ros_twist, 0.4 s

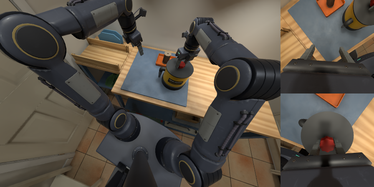R 536 10 185, 0 0 -100, 70 -71 0, 42. L 451 278 266, 26 -15 -95, -48 -87 0, 80. Base. Camera 29 32 633, 41 22 -89, 47 -88 0

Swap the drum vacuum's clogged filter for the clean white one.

right_twist: {linear: {x: -0.001, y: 0.002, z: 0.000}, angular: {x: 0.00, y: 0.00, z: -0.43}}
right_gripper: {position: 0.058}
left_twist: {linear: {x: 0.000, y: 0.000, z: 0.000}, angular: {x: 0.00, y: 0.00, z: 0.00}}
left_gripper: {position: 0.080}
cmd_vel: {linear: {x: 0.000, y: 0.000}, angular: {z: 0.000}}
